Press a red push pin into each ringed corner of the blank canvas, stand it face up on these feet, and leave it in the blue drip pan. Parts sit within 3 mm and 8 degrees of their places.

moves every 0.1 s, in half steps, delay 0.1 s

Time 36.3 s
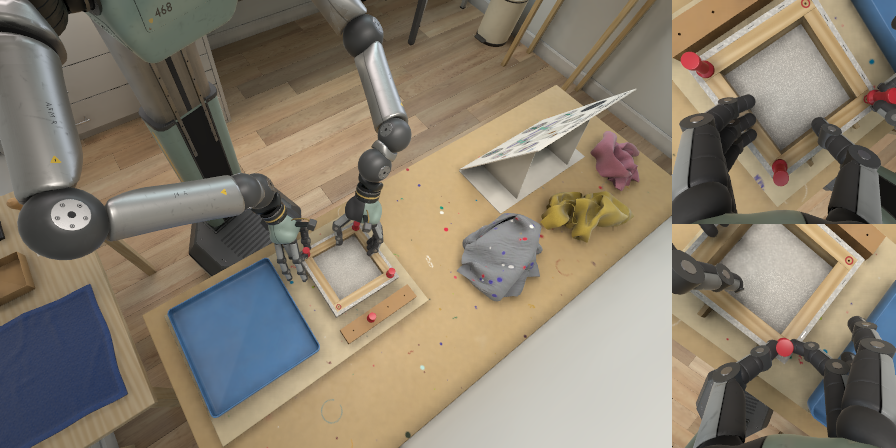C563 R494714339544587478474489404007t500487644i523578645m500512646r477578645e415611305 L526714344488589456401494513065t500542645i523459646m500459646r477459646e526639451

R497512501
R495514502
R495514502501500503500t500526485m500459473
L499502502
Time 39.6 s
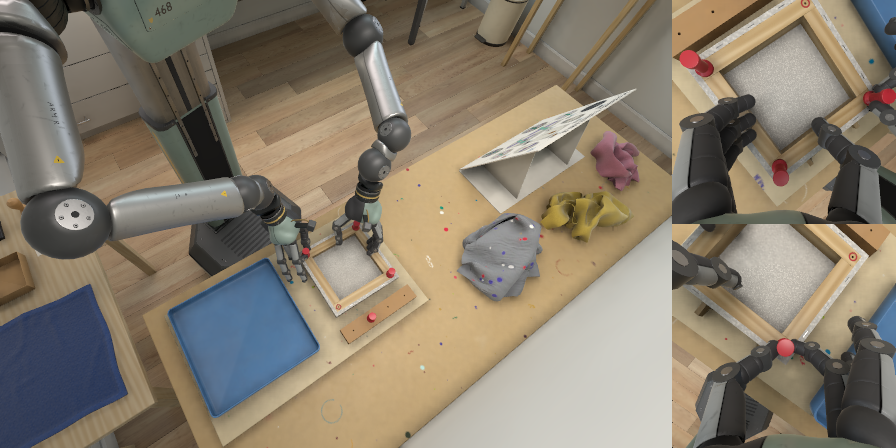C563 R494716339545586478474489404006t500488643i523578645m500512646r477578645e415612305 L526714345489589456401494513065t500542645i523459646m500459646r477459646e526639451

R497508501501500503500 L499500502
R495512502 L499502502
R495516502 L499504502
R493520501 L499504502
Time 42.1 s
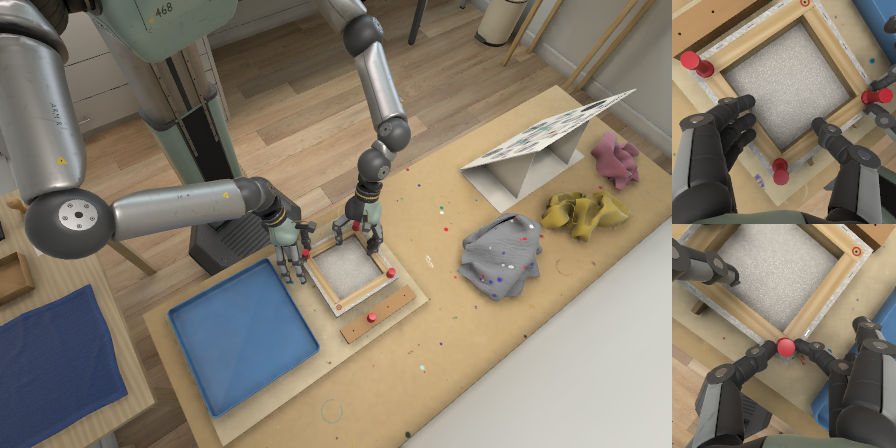C563 R494717339544587478474489404020t500481644i523585642m500519646r477585642e416613305 L526714345489589456401494513065t500542645i523459646m500459646r477459647e525639451

R521446483500504500500t500499501i500511492r500511492
R541458464500508500500t500499501i500507494r500507494
R563478445498512499500i500505496r500505496
R575496433497514501500
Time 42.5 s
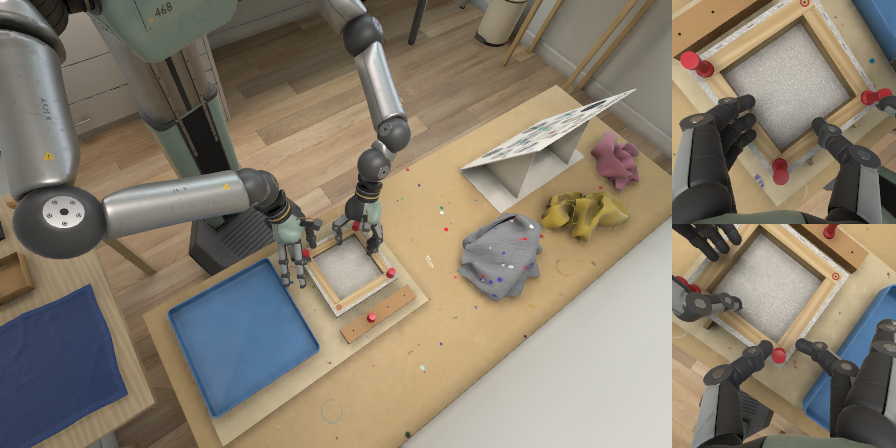C563 R498707335544587477471489405025t500478645i523601631m500521646r477601631e417608304 L526714345489589456401494513065t500542645i523459646m500459646r477459646e525639451

R578502430499514502500i500503497r500503497
R578502430500516500500i500502498r500502498
R578502432498516499500
R576502431497516501500i500503497r500503497
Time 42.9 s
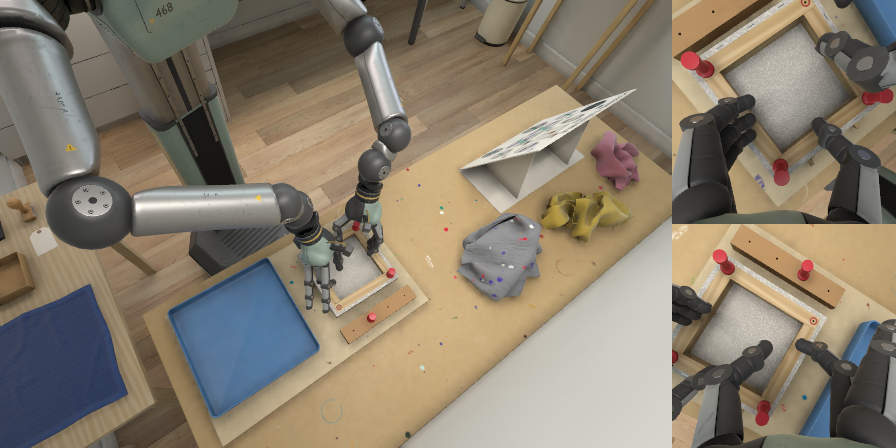C563 R516707319540587471461488409026t500477645i523601631m500521646r477601631e426608308 L526714344489589456401494513065t500542645i523459646m500459646r477459646e525639451

R575502433497514501500i500503497r500503497
R571502438498512499500
R557500449498512499500
R536500464498508499500
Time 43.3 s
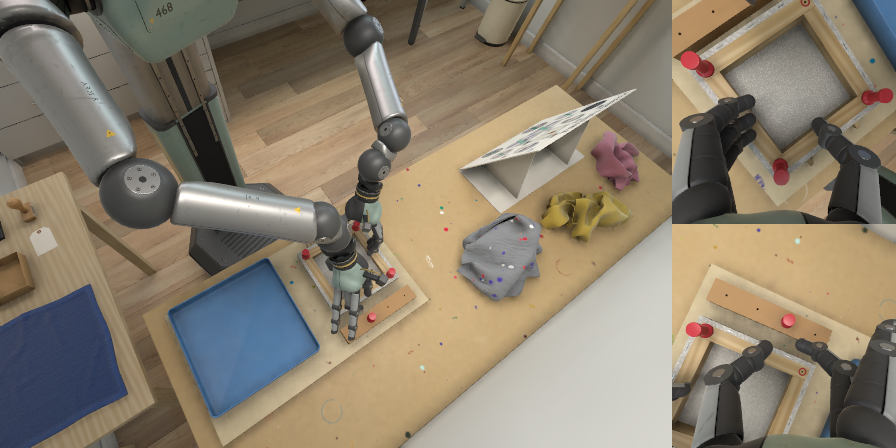C563 R533708304536587466451487414026t500477645i523601631m500521646r477601631e440609317 L526714345489589456401494513065t500542645i523459646m500459646r477459646e525639451

R517500482498504499500
hold
hold
hold
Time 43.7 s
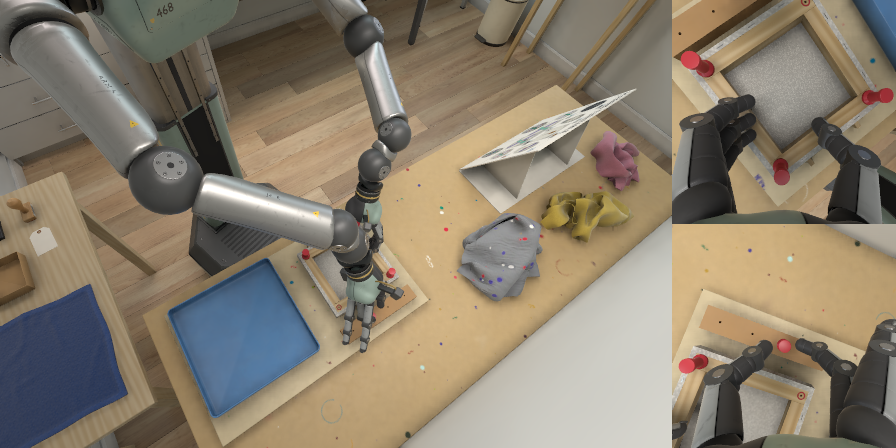C563 R538708299535587464448486416026t500477645i523601631m500521646r477601631e445610322 L526714345489589456401494513065t500542645i523459646m500459646r477459646e525639451

hold
hold
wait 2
R493514501
R490532498
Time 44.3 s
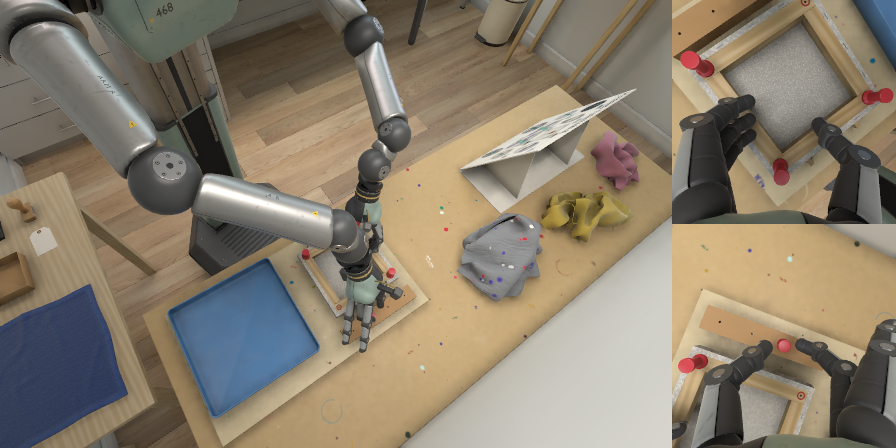C563 R538708299535587464448486416026t500477645i523601631m500521646r477601631e445610322 L526714345489589456401494513065t500542645i523459646m500459646r477459646e525639451

R492538498
R496536500t500502500i500502498m500499500r500502498
R497530501t500505500m500496500
R497522503
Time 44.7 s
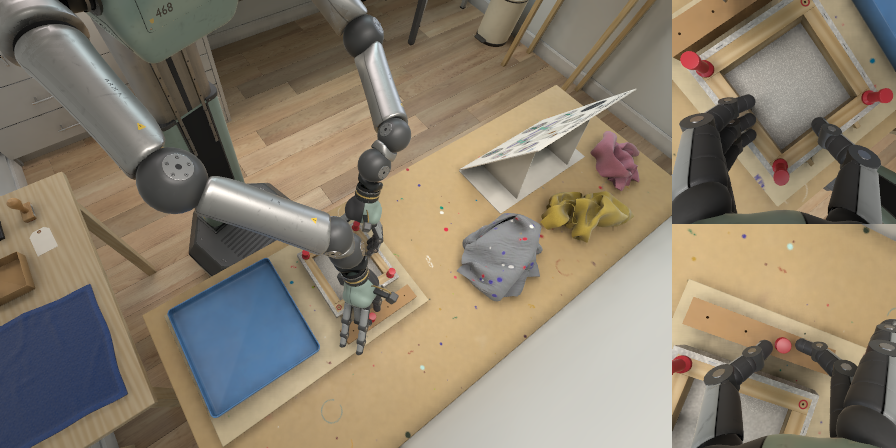C563 R537716298535587464448486416025t500478645i523601631m500521646r477601631e446614325 L526714345489589456401494513065t500542645i523459646m500459646r477459646e525639451

R497510503t500505500m500496500
Rt500505500m500496500
Rt500505500m500496500
Rt500505500m500496500
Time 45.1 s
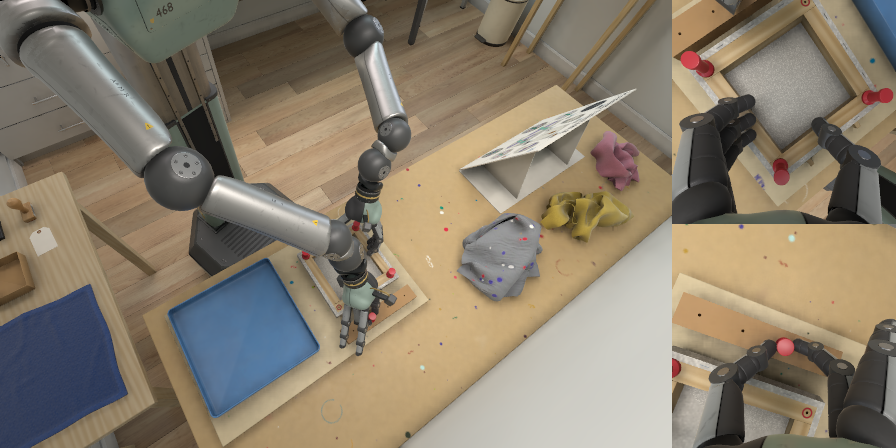C563 R537720298535587464448486416015t500483645i523600631m500516646r477600631e447616327 L526714345489589456401494513065t500542645i523459646m500459646r477459646e525639451

Rm500496500
Rt500512494i500501499m500481491r500501499
Rt500524486i500498501m500463477r500498502
Rt500529482i500495504m500458470r500495504
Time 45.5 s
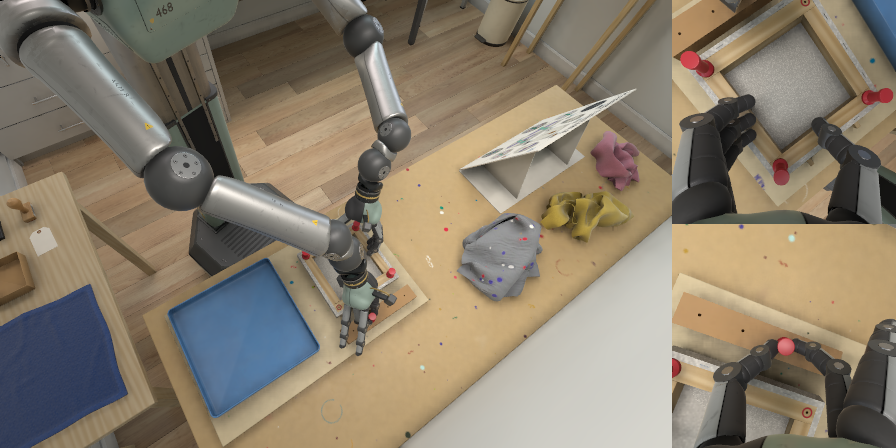C563 R537720298535587464448486416009t500487645i523600632m500513646r477600632e447616327 L526714345489589456401494513065t500542645i523459646m500459646r477459646e525639451

R497496501t500527484i500494505m500461473r500493505
R497480501i500496503m500460473r500493505
R493462501t500527484i500497502m500459472r500493505e498474481
R478454501500508500500r500493504
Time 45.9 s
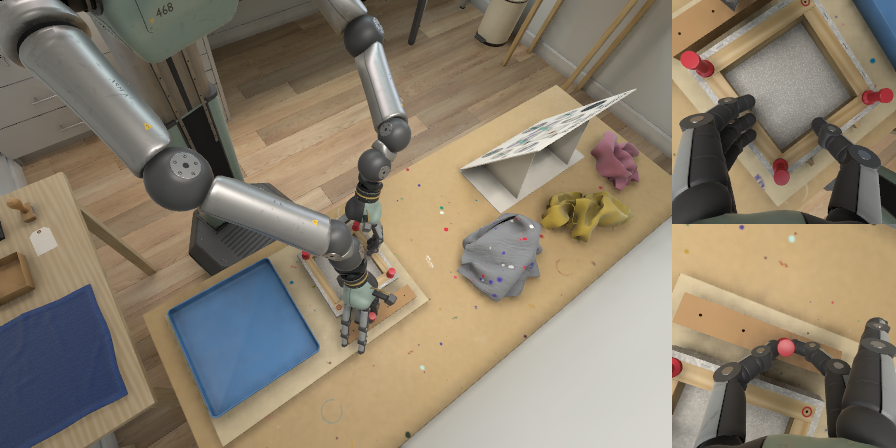C563 R537718299535587464448486416007t500488644i523592638m500513645r477593637e447615326 L526714345489589456401494513065t500542645i523459646m500459646r477459646e525639451

R459460503500518500500i500498502r500494503
R447478504500524500500i500497502r500496502
R445494505500526500500i500498501r500495503
R454500505500520500500r500494503
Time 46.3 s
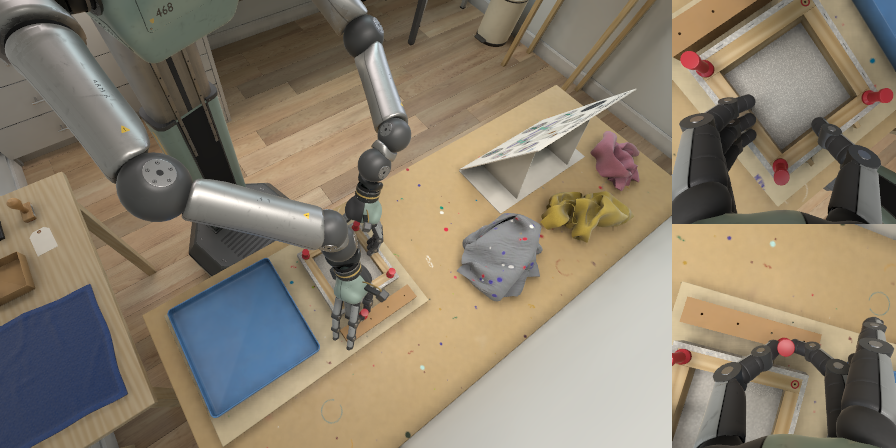C563 R530711299531586460439486422007t500488644i523589640m500513645r477585642e441610319 L526714345489589456401494513065t500542645i523459646m500459646r477459646e525639451

R468500503500514500500
R481502502500510500500
R488500503r500498501
R494498504499502502500
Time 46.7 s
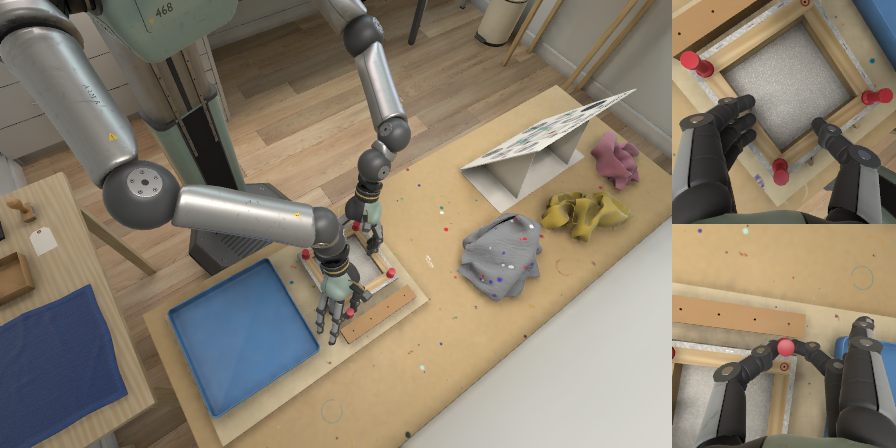C563 R522711299526586457430487430007t500488644i523584643m500513645r477579645e438611317 L526714345489589456401494513065t500542645i523459646m500459646r477459646e525639451

R497498501
hold
hold
hold
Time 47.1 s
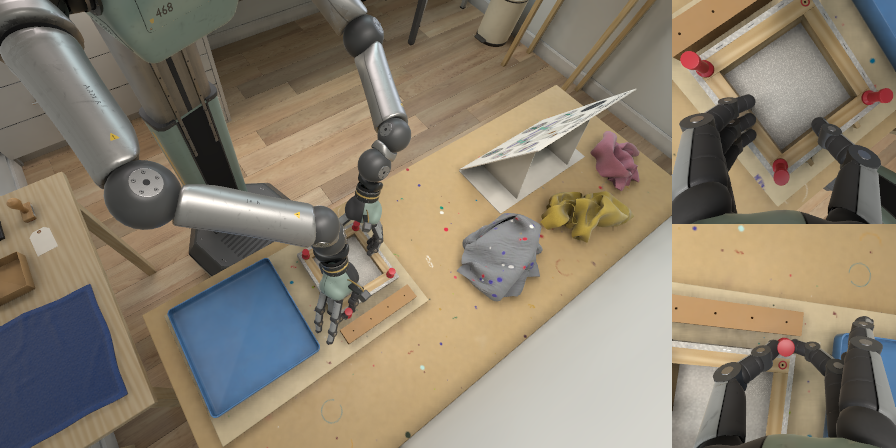C563 R522711299525586457429486431007t500488644i523584643m500513645r477578645e438611317 L526714345489589456401494513065t500542645i523459646m500459646r477459646e525639451

R487500514503500499500
R477504527503500497500
R473506525503500497500
R479508521
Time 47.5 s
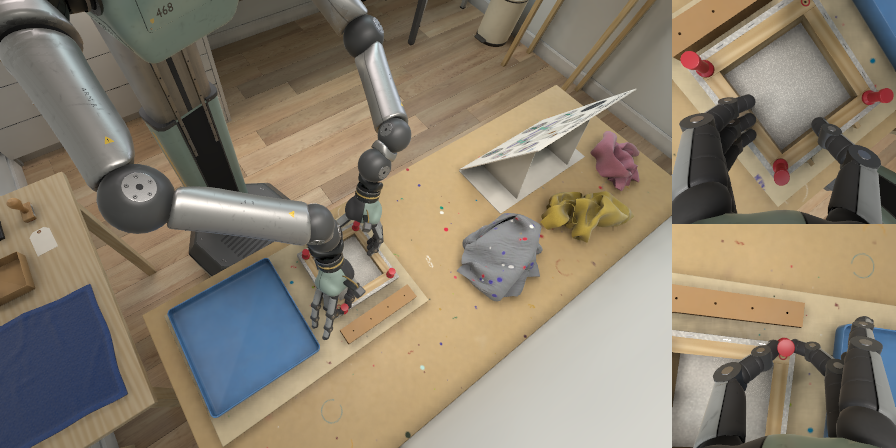C563 R519712303526587458429488431007t500488644i523584643m500513645r477578645e436612315 L526714345489589456401494513065t500542645i523459646m500459646r477459646e525639451

R488508512
R495508506
R499508502
R499508502
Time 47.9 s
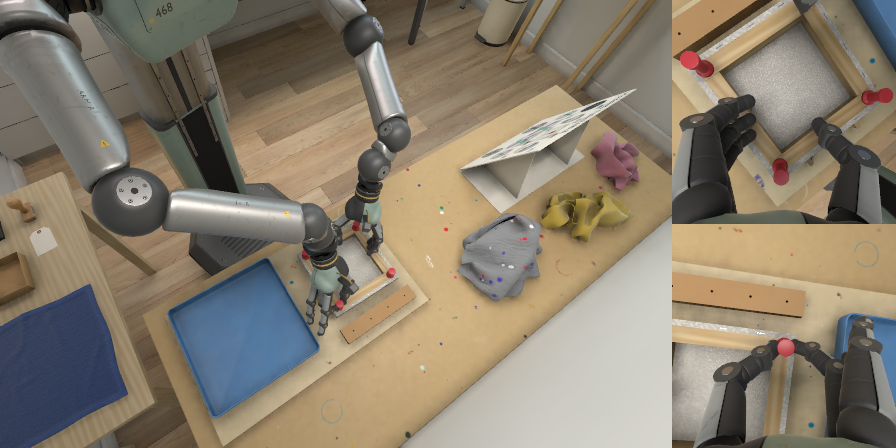C563 R517714305526587459429489431007t500488644i523584643m500513645r477578645e434613314 L526714345489589456401494513065t500542645i523459646m500459646r477459646e525639451

R497508501
R497510503
R497510503502500501500
hold
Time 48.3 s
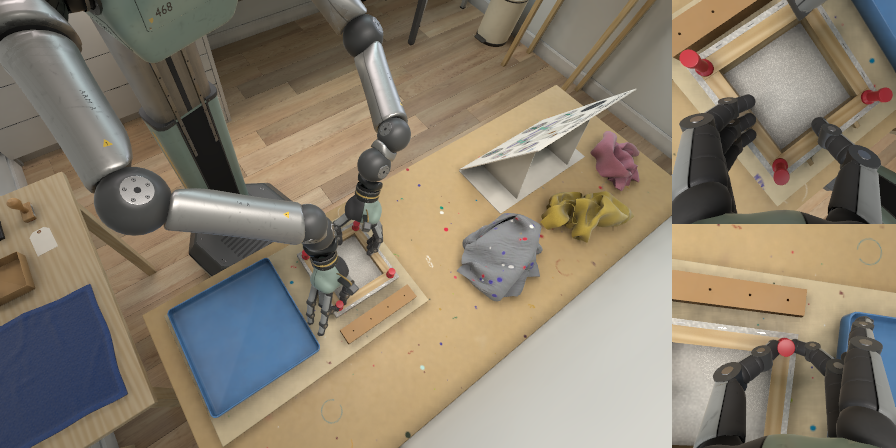C563 R517716305526587459429489431007t500488644i523584643m500513645r477578645e434614315 L526714345489589456401494513065t500542645i523459646m500459646r477459646e525639451

Ri500505497m500458470
hold
Lr500500501
hold
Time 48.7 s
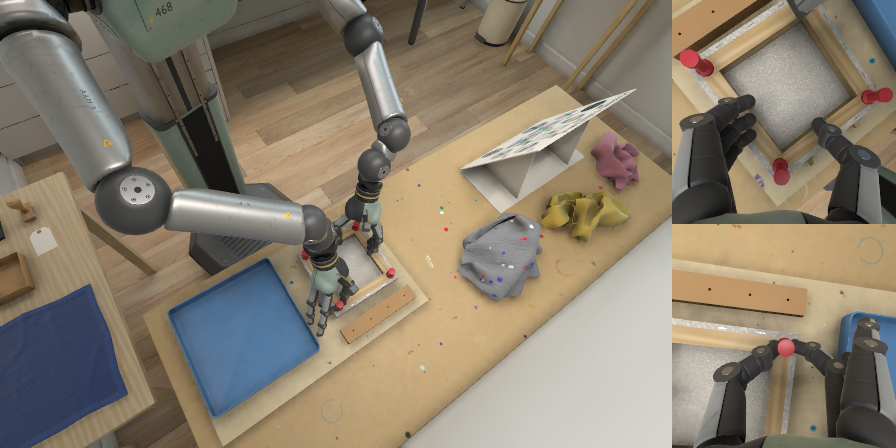C563 R517716305526587459429489431007t500488644i523587641m500513645r477578645e435614315 L526714345489589456401494513065t500542645i523459646m500459646r477459646e525639451

hold
R496510500 L499500502
R495516502 L499502502
R494518504501498503500 L499504502
R493522501t500528483m500457469 L499506502501500503500
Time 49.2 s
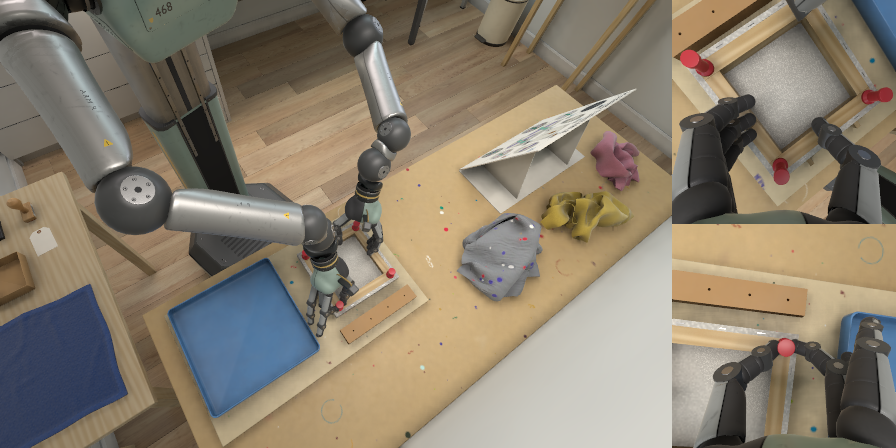C563 R517716305527587459429489431007t500489643i523588641m500513645r477578645e435614315 L526714345489589455401494513065t500542645i523459646m500459646r477459647e525639451

R493524501m500456468 L499506502
R491524500 L499508502
R490526502503500503500t500529482 L498510504
R488530501 L498510504501500503500r500499500
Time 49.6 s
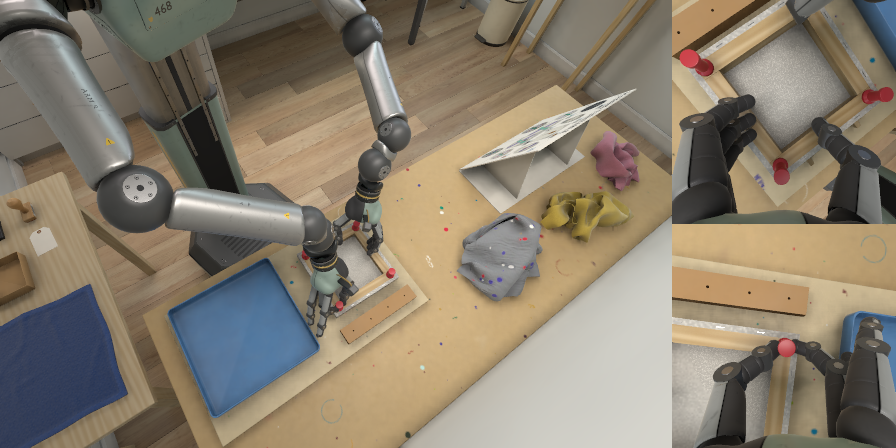C563 R517717305527587459429489430006t500489643i523588641m500513645r477578645e435614316 L526715345489589455401494513065t500542645i523459646m500459646r477459647e525639450

hold
Rt500530481m500454466 L499510502
Rt500531480m500453464
Rt500531479m500452463
Lr500500501
hold
R488528501t500525486m500460475
R491520500t500509496m500484494 L499502502
